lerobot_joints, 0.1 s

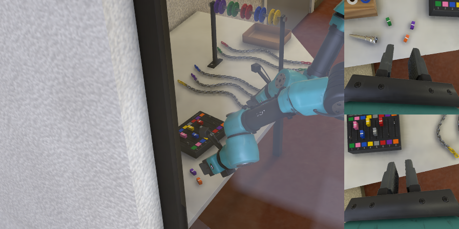R joints -14 49 111 -116 45 -50, 729 -85 167, 68 -27 -68, -31 -95 7, 17. L joints 1 50 85 32 6 110, 791 221 128, 65 -31 -70, -48 -88 -6, 30. Camera 343 1429 1261, 34 -74 -58, -93 -36 -8
{"right_j1.pos": -13.7, "right_j2.pos": 49.1, "right_j3.pos": 110.5, "right_j4.pos": -116.3, "right_j5.pos": 45.3, "right_j6.pos": -50.1, "right_grip.pos": 18, "left_j1.pos": 0.8, "left_j2.pos": 49.6, "left_j3.pos": 84.7, "left_j4.pos": 32.5, "left_j5.pos": 6.2, "left_j6.pos": 110.4, "left_grip.pos": 32}

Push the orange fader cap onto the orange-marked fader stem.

{"right_j1.pos": -12.7, "right_j2.pos": 44.9, "right_j3.pos": 119.1, "right_j4.pos": -120.0, "right_j5.pos": 45.9, "right_j6.pos": -44.5, "right_grip.pos": 18, "left_j1.pos": 1.5, "left_j2.pos": 56.3, "left_j3.pos": 73.9, "left_j4.pos": 39.5, "left_j5.pos": 16.6, "left_j6.pos": 98.8, "left_grip.pos": 32}
